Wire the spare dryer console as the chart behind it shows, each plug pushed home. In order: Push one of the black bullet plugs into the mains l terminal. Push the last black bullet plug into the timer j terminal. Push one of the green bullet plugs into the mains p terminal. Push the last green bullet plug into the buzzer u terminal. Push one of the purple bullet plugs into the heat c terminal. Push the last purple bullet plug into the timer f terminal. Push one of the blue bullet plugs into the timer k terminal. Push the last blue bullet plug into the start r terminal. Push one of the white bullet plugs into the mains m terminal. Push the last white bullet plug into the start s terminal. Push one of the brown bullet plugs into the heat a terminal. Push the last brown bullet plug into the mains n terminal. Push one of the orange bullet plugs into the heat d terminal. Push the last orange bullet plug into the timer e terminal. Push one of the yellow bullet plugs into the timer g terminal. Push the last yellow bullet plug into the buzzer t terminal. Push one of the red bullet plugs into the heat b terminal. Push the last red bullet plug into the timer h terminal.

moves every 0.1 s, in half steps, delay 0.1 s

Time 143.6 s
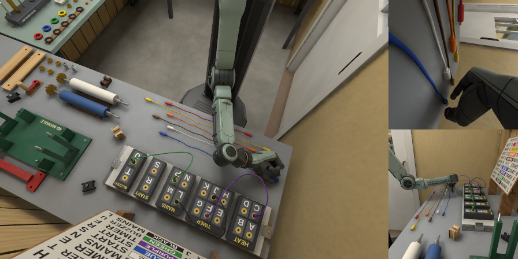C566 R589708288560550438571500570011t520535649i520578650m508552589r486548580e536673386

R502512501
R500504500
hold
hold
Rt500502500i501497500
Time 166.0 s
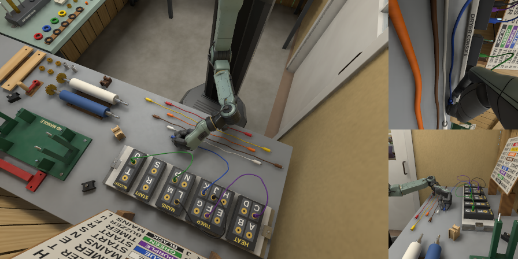C566 R487709332419550530465499406000t520543649i521571651m508552587r486548577e538684430

Rm500500496r500500496
Rm500500496r500500497
Ri501491497m500500496r500500497
R499502502m500500496r500501497
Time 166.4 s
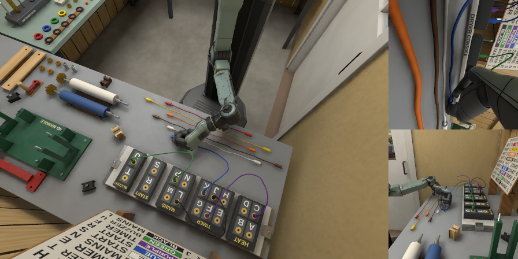C566 R487709332419550530465499406000t520543649i521571651m508553582r486548573e538684430

R499498502
R499490502m500501497r500501498
R500478500t500505498i501494498r500501498
R502460496t500504499i501495499m500500501r500501500
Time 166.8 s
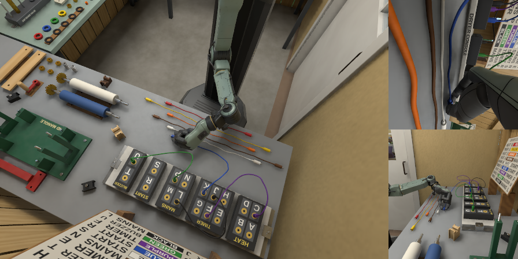C566 R487707332419550530465500406001t520542649i521570651m508553579r486550571e538685429

R505440489497500501500r500500501
R506424481495500502500t501506499m500499503r500500502
R509408475494502504500
R511400472494502504500
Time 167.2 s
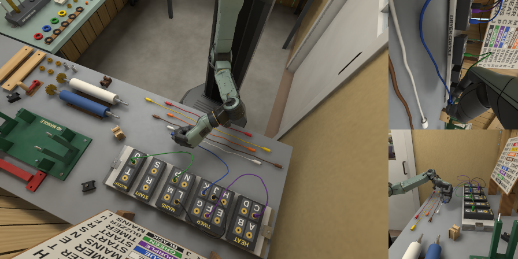C566 R488690329418550529465496407000t520542649i521571651m508552581r486550572e538684423

R513396466492502503500
R515404461489502504500
R519418454489502506500
R524438441483502508500
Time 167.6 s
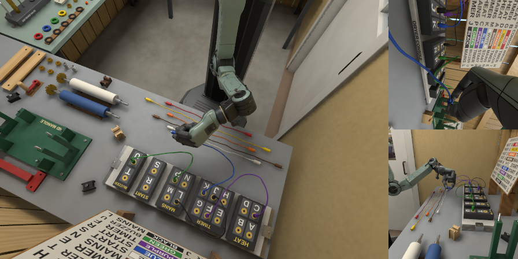C566 R492667318417550525464486408000t520542649i521571651m508552582r486550572e540682409

R530464424478502510500
R535492413477502512500
R535514413475502511500
R530538428476500509500
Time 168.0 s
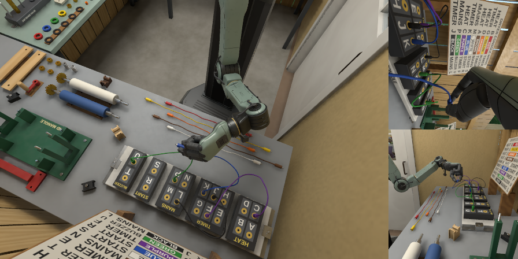C566 R500667299414547518463467413000t520542649i521571651m508552582r486550572e544678397

R520566452481500507500i501494498r500500501
R510588474484500506500t501507498i501493498
R503596488487500505500m500501499r500500499
R500586496489500504500t501508498i501492498m500501498r500500498
